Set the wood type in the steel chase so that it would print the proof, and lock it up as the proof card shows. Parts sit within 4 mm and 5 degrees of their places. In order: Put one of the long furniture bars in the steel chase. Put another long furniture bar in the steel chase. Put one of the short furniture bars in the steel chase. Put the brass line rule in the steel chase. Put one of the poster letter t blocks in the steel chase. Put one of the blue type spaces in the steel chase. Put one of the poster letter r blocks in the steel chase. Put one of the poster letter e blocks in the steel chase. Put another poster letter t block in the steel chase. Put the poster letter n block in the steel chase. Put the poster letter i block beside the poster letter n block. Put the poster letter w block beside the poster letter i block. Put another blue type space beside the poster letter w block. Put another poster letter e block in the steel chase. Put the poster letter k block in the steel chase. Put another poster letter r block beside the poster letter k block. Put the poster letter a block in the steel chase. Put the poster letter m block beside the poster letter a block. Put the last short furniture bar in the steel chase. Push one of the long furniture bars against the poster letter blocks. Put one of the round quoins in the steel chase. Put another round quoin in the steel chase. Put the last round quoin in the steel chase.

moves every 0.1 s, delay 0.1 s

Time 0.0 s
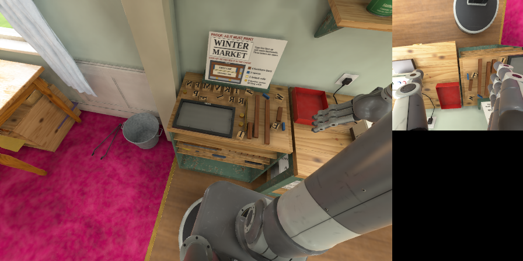C560 R632635324500600500406500535152t500408676i530590678m500590678r470590678e560527269

hold
B505500504
B517500512
B532501523
B544501533
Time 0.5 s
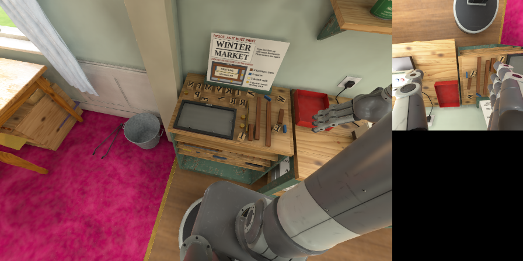C560 R632635325500600501406500535152t500408676i530590678m500590678r470590678e560527270

R500501504 B551502537
B551502537
B545501532
B534501524
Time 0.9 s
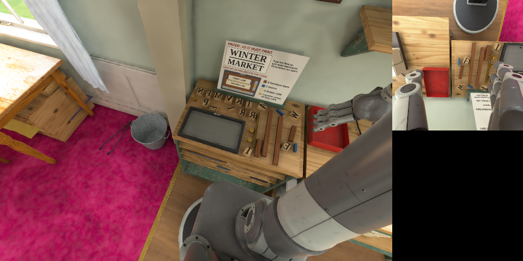C560 R632636324500600500406500535152t500408676i530590678m500590678r470590678e560527269

B520500515
R499499497
hold
hold
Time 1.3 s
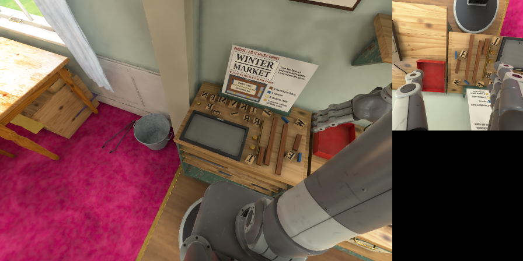C560 R632635325500600500406500535152t500408676i530590678m500590678r470590678e560527270

hold
hold
hold
hold
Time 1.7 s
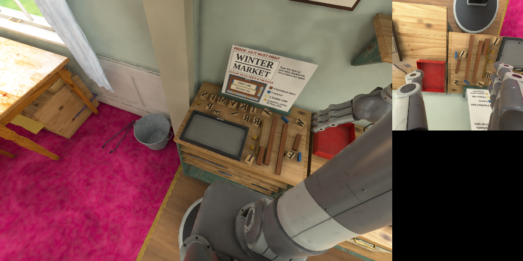C560 R632635325500600500406500535152t500408676i530590678m500590678r470590678e560527270

R499502501500501500500t500508500i500492500m500492500r500492500
R497504503t500512500i500488500m500488500r500488500
R496507505i500489500m500489500r500489500
R495510506t500509499i500490499m500490499r500490499
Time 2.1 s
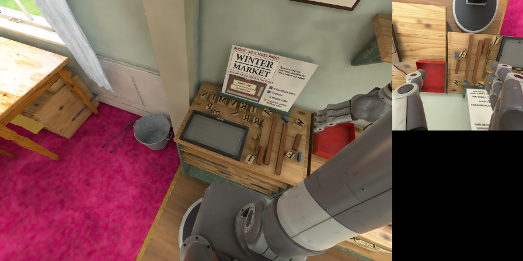C560 R631637326500600500407500536138t500418677i530579679m500579679r470579679e560527270

R494512507t500507499i500489499m500489499r500489499
R494513507t500507500i500489500m500489500r500489500
R494513506501501501500t500507500i500488500m500488500r500488500
R494513506t500507500i500487500m500487500r500487500
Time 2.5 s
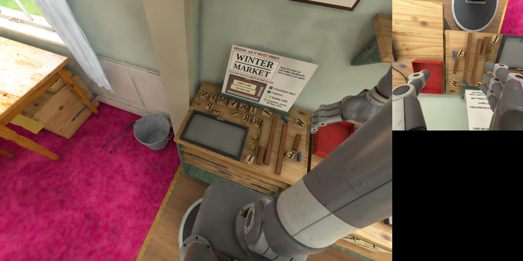C560 R628644329499600500407499537114t500427676i530565678m500565678r470565678e561528273

R494514507t500508500i500488500m500488500r500488500
R494514508t500508499i500488500m500488500r500488500
R494514507t500509499i500488500m500488500r500488500
R494514506t500510500i500488500m500488500r500488500
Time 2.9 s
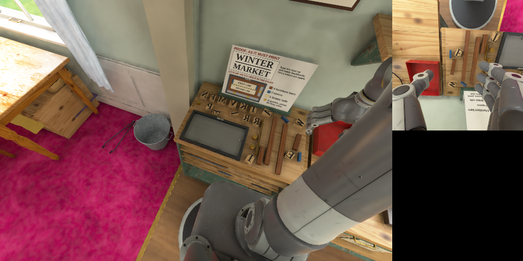C560 R625650332499600500407499537091t500436676i530550678m500550678r470550678e562529277

R494513506t500511500i500488500m500488500r500488500
R494513507t500511500i500488500m500488500r500488500
R493514507500500501500t500511500i500488500m500488500r500488500
R493515507t500511500i500488500m500488500r500488500
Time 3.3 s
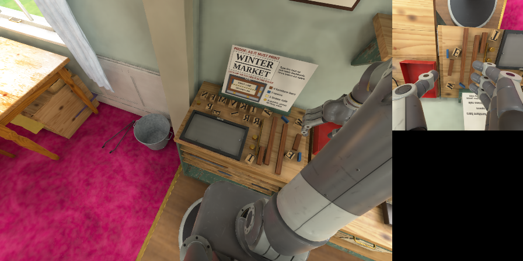C560 R622656335498600500407498537065t500447676i530536678m500536678r470536678e563531281

R494515507t500512500i500488500m500488500r500488500
R494514507t500512500i500495500m500495500r500495500
R494514507t500512500i500495500m500495500r500495500
R494515507t500512500i500498500m500498500r500498500
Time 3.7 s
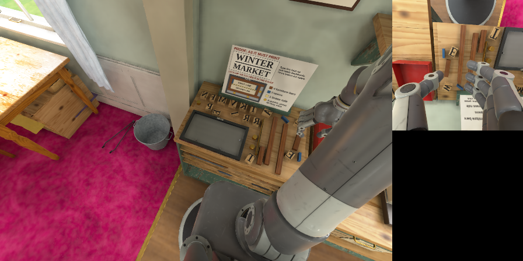C560 R620662338498600500407498537046t500459676i530528678m500528678r470528678e564533285

R494515506t500512500
R494514506501500501500t500502500i500498500m500498500r500498500
R494515507t500501499
R495515507t500501500i500499500m500499500r500499500
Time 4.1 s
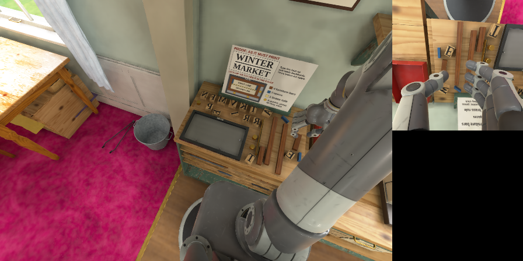C560 R617669341497600501407497537036t500466676i530526678m500526678r470526678e565535289

R494515507t500505499
R493515507i500499500m500499500r500499500
R493515506t500502500i500501500m500501500r500501500
R494516507i500500499m500500499r500500499
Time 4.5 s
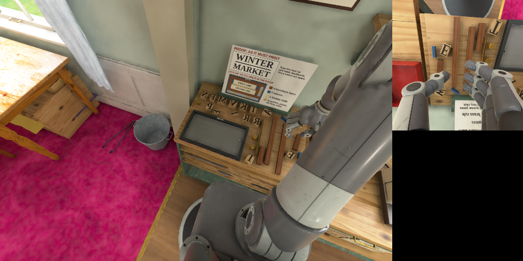C560 R614677345497600501407497537032t500470675i530525678m500525678r470525678e566538294

R494516507t500502501i500501500m500501500r500501500e500508512
R494516507e500508512
R494515507t500502500e502507511
R494516506501500501500e503508510
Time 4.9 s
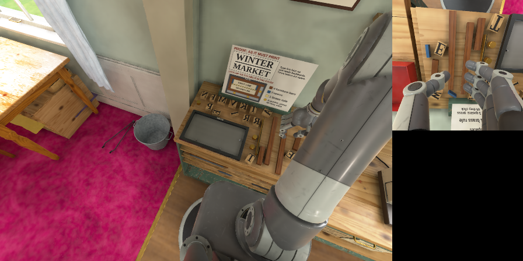C560 R612683348497600501407497537031t500471676i530526678m500526678r470526678e567542299

R494516507
R494516507
R494516507
R494517506
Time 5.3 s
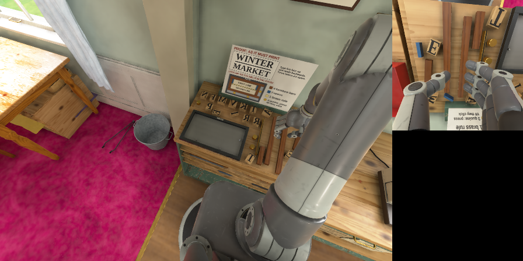C560 R609691351496600501407496537031t500472676i530526678m500526678r470526678e568545304

R494516507
R494516507
R494516507
R494516506
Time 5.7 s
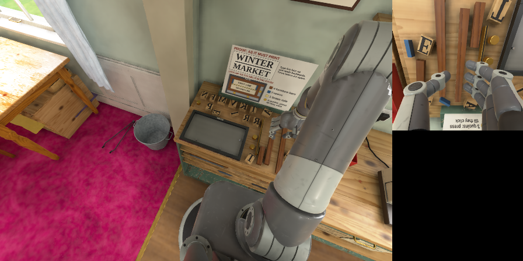C560 R606698354496600501407496537031t500472676i530526678m500526678r470526678e569550309

R496513505
R497510503
R498505501501500501500
hold
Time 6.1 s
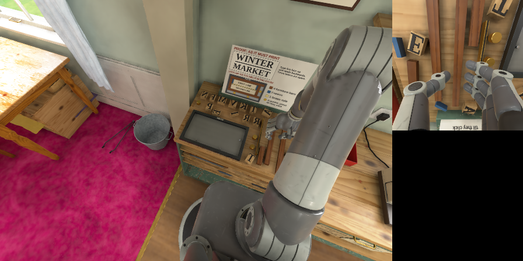C560 R605702355496600502407495537031t500472676i530526678m500526678r470526678e570553311

R501500500500500500500
hold
R500500501
R503501506
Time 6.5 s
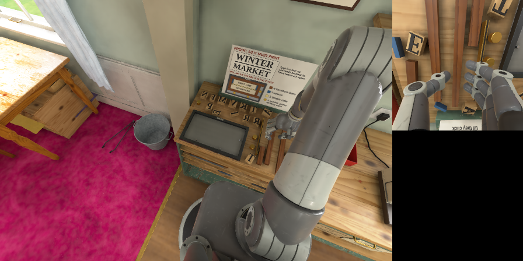C560 R605702356495600502407495537031t500472676i530526678m500526678r470526678e570553311

R505504513
R508507522
R510508527
R509506524
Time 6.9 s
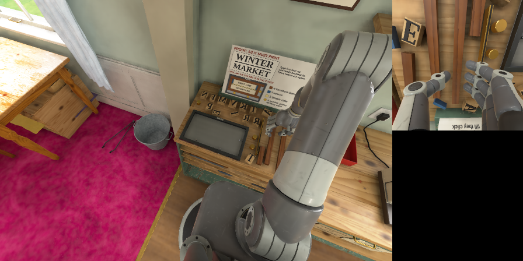C560 R608705364495600501407495537031t500472676i530526678m500526678r470526678e572559316

R506506517e500512511
R503510508
R501515502
R500515500
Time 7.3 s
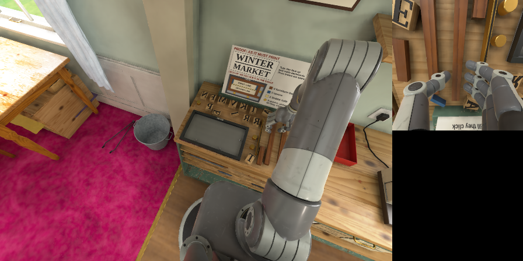C560 R610711369495600501407495537031t500472676i530526678m500526678r470526678e573564320

R500512500t500502500i500497500m500497500r500497500
R500508500t500503500i500498500m500498500r500498500
R500504500t500502500i500498500m500498500r500498500
R500502500t500504499i500498500m500498500r500498500
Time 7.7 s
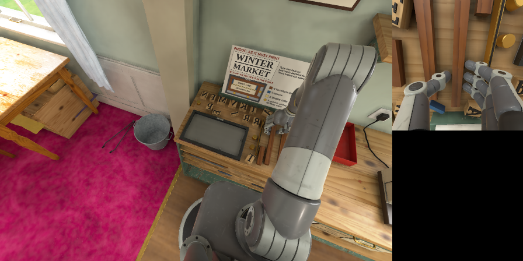C560 R610713369496600502407495537027t500474676i530524678m500524678r470524678e574566321

Rt500508498i500496499m500496499r500496499
Rt500509497i500495499m500495499r500495499
Rt500513496i500494498m500494498r500494498
Rt500513495i500493498m500493498r500494498
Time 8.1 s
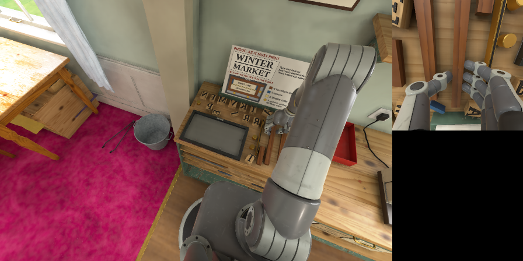C560 R610714369496600502407496537021t500477675i530522677m500522677r470521677e574567322

Rt500514495i500492498m500493498r500493498
hold
Rm500493498
hold
R499500500
R499497500
R500492500
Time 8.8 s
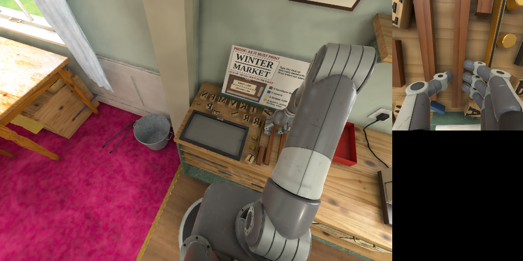C560 R610713369496600502407495537020t500478674i530521678m500521677r470521677e574566321

R501486500
R500482499
R500481499
R498481500
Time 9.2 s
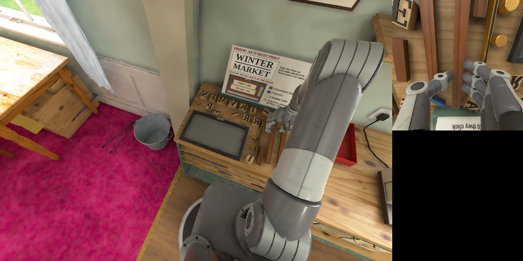C560 R610706369496600502407495537020t500478674i530521678m500521677r470521677e572562318

R488485502499495500500
R476491504499488500500
R460494507499480500500e481493500
R448494508499475500500e476492500
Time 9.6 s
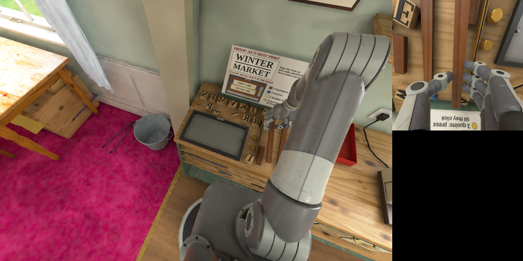C560 R599702370495600500402495520020t500478674i530521678m500521677r470521677e566557317

R441494509498472500500e474493500
R440496508498470500500e474495501
R439498509498470500500e474497502
R438499509498470500500e474499504
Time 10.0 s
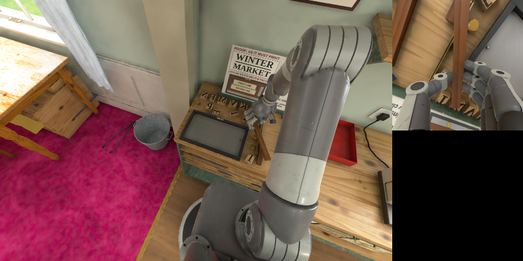C560 R569700375497600496405496470020t500478674i530521678m500521677r470521677e555555317

R438500509498471500500e474501504
R438501509498471500500e474504505
R439502509499470500500e473506505
R439503509499470500500
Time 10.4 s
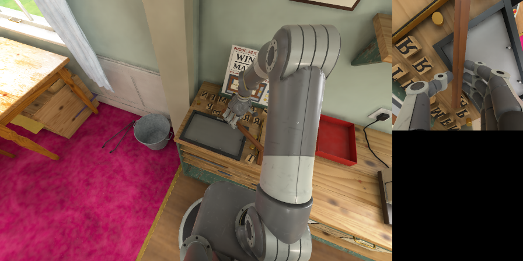C560 R542700379500600493429495430020t500478674i530521678m500521677r470521677e543556319

R440505509499472499500
R445506508500474499500
R456506506500479500500
R470506504500485500500
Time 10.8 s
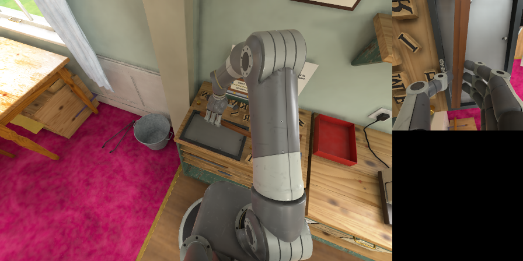C560 R522703382504600493456495411020t500478674i530521678m500521677r470521677e533560322

R485504502500492500500
hold
hold
hold
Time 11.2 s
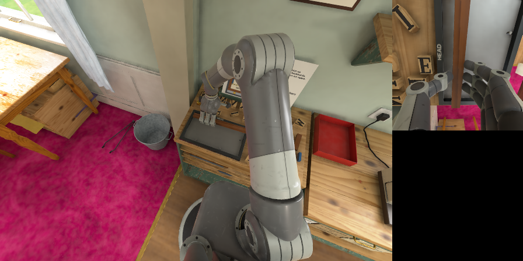C560 R518704382504600493462495408020t500478674i530521678m500521677r470521677e531562323

hold
hold
R500506500500499500500
R499512500
R499514500
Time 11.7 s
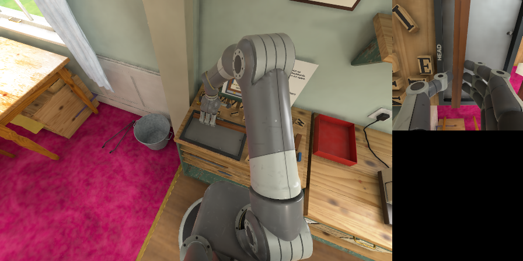C560 R518706382504600493463495407020t500478674i530521678m500521677r470521677e531564324

R500511500
R500507499
R500504500
R498501501
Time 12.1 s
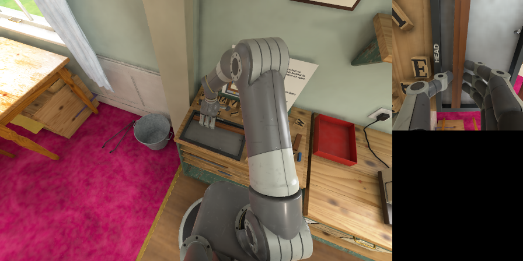C560 R517710382504600493463495407020t500478674i530521678m500521677r470521677e531566325

R496500502
R496500502
R497500501
R499501500
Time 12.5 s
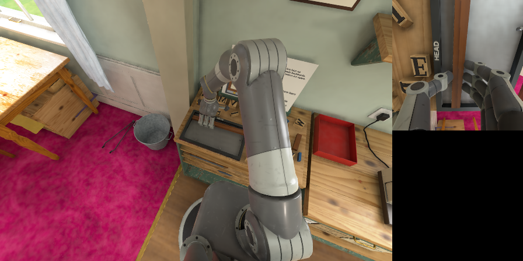C560 R516710383504600493463495407020t500478674i530521678m500521677r470521677e530567326

R500502499501500502500t500512496i500492497e501499500
R501503499502500503500
R501503499501500503500
R501503500501500503500
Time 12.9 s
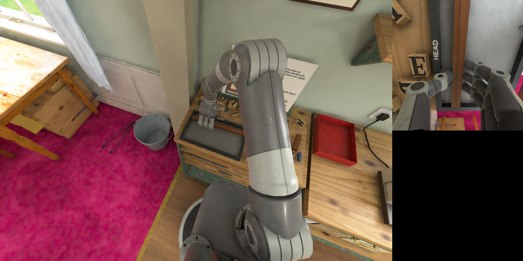C560 R516712383501600495463496407020t500478675i530521678m500521677r470521677e532567326

R501502500t500510497i500494498m500495499r500495499
R501501499500500501500t500503499i500498499m500498499r500498499
R500500499500500501500t500499500i500501500m500501500r500501500
Rt500498500i500502500m500502500r500502500
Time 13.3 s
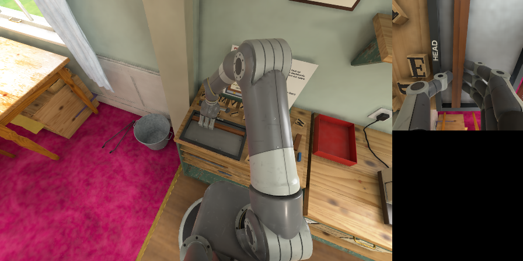C560 R516713383498600495463495407021t500477675i530521678m500522678r470522678e534566326

Rt500497500i500503500m500503500r500503500
hold
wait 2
R502500500501500499500
R507499497506500497500
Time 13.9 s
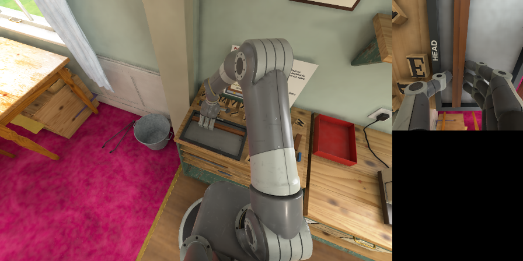C560 R516713383498600496463495407026t500475675i530525678m500525678r470525678e533566326

R511497493511500496500
R513496491513500495500
R514496491514500494500i500501500
R513496491514500494500t500498501m500501500r500501500
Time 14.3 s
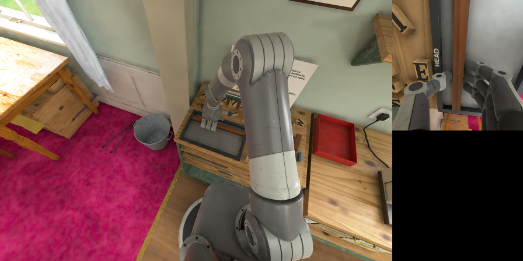C560 R522711380506599515463516408027t500474675i530525678m500525678r470525678e526559319

R512496493513500495500
R509497501508500497500t500498501i500501500
R507499510
R507501514
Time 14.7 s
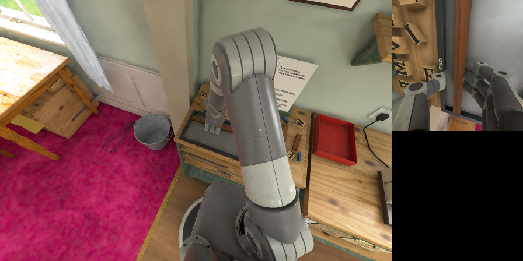C560 R526710381510596527464528411029t500473676i530526678m500526678r470526678e519557316

R506501513t500499500
R503500509
R502499506
hold
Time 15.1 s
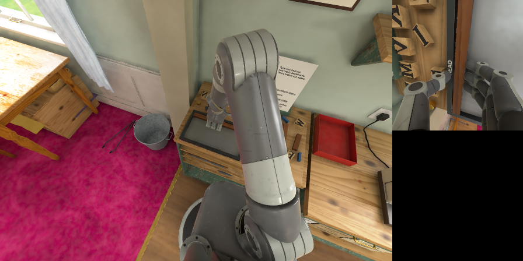C560 R528710385510596526464528411030t500472676i530526678m500526678r470526678e521558317

hold
R500500500
hold
R500499500
R499494499
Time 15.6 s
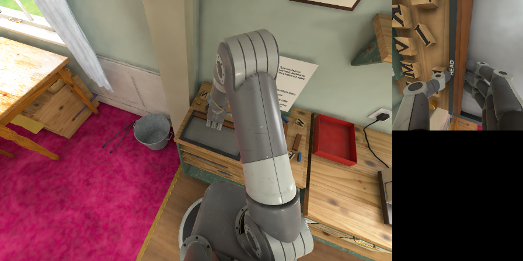C560 R528710385510596526464528411030t500472676i530526678m500526678r470526678e521558317

R499489497
R500484497
R501483499500501500500
R506487500500508500500
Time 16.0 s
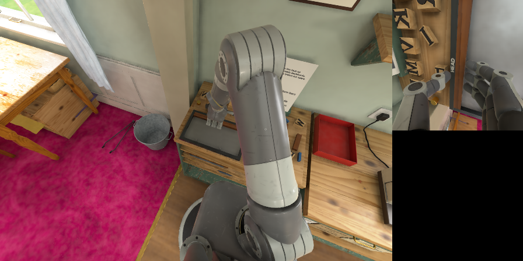C560 R528704384510596527464529411030t500472676i530526678m500526678r470526678e522554314

R512494497499518500500
R519496496498529501500e488503498
R525496495498537502500e488505500
R529497495498541502500e492507504
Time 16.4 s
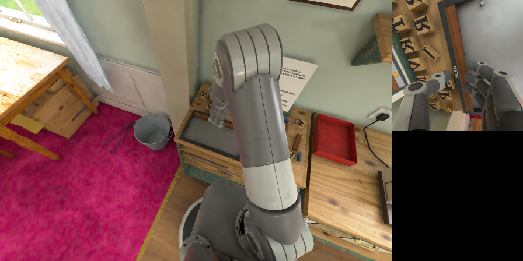C560 R536701382518597518431526433030t500472676i530526678m500526678r470526678e519554313

R531498494498543502500e496509507
R532498494498544503500e499509508
R532497494499544503500
R532498493499544503500
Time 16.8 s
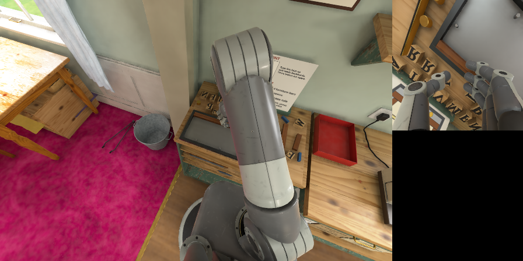C560 R550700379521598503403521491030t500472676i530526678m500526678r470526678e518558316

R532499493500544503500
R532499494500544503500
R532499493501544503500
R532498493502544502500e511508509
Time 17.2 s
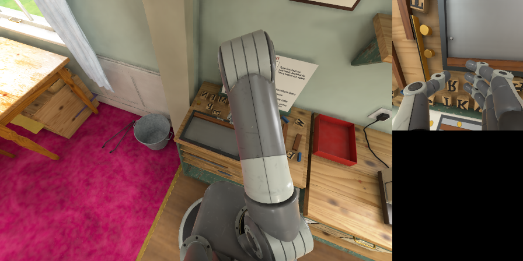C560 R566700376512599490424515563030t500472676i530526678m500526678r470526678e524561320

R533499492502544502500e511508509
R532499493503543502500e513507509
R533500493503543502500e514507508
R533500492503544501500e513507507
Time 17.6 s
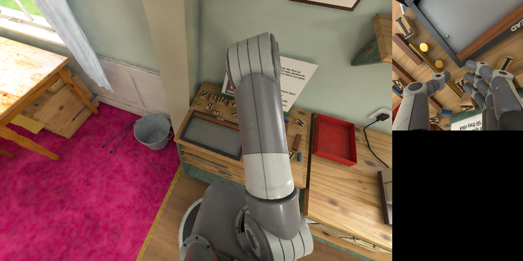C560 R580700372502599490480511597030t500472676i530526678m500526678r470526678e529564324

R532500491503544500500e511507506
R531500491503544500500e509507506
R532501492503543499500e508508507
R532501492503543498500e506509507
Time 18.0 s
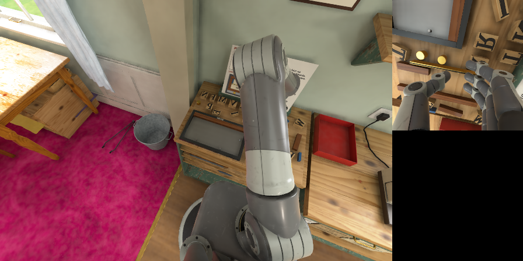C560 R594700369498600494547506588030t500472676i530526678m500526678r470526678e533568327

R531501492503544498500e504511507
R531501492503544498500e503513508
R531502491502544497500e501516509
R531502492502544497500e500519510
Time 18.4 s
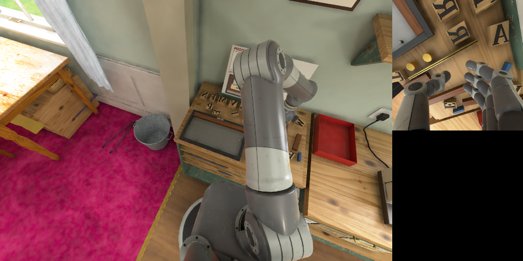C560 R606700366499600499589502546030t500472676i530526678m500526678r470526678e535574331

R530502492501543496500
R529502493501542496500
R528503494501539497500
R522503495500531498500
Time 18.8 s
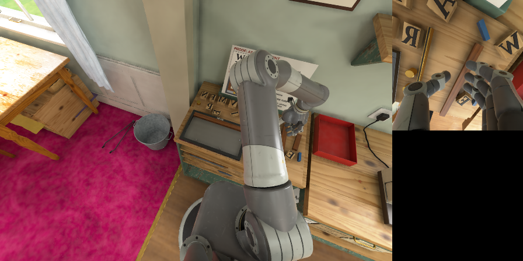C560 R621702362503600499597497477030t500472676i530526678m500526678r470526678e536584335

R516503496499522498500
R508502498500511498500
R502500499500503499500
hold
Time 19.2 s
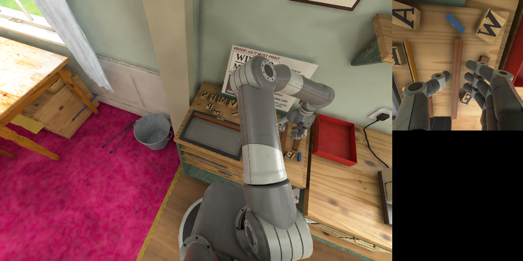C560 R624702361505600498593495463030t500472676i530526678m500526678r470526678e537588337

hold
R500510501500500500500e499509503
R500519501e501515505
R500521501
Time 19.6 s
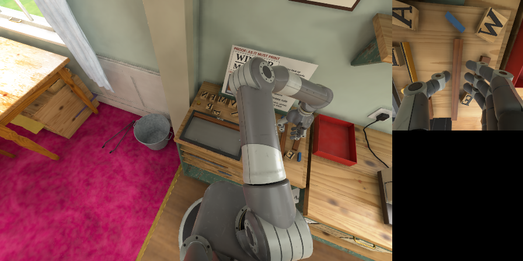C560 R624708362504600498593495463030t500472676i530526678m500526678r470526678e537591338

R500518501
R500514500
R500510500t500502500i500497500m500498500r500498500
R500506500t500503499i500499500m500499500r500499500
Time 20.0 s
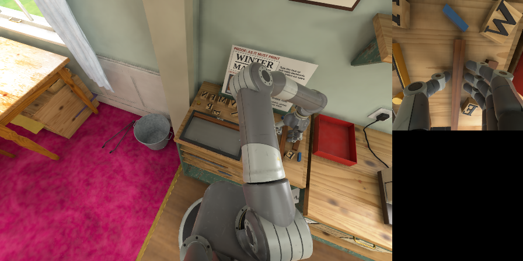C560 R624713362504600498593495463029t500472676i530525678m500525678r470525678e538595339

R501503500t500502500i500498500m500498500r500498500
Rt500504499i500499500
Rt500509498i500496499m500496499r500496499
Ri500496499m500496499r500496499
